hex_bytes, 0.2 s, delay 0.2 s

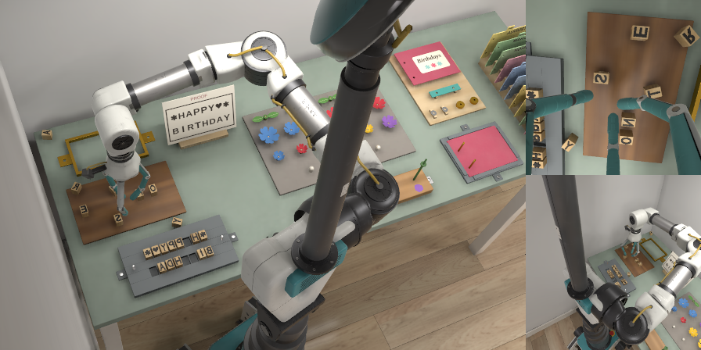R -166 1503 794, 2 100 -3, 3 3 100, 29, tips 0 -38 200, 11 6 199, -11 6 199. Base. Camera 1572, 10 86 50, 99 -11 0

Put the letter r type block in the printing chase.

A0F89481B81A8788DCD48800800800800800800800800800800800800
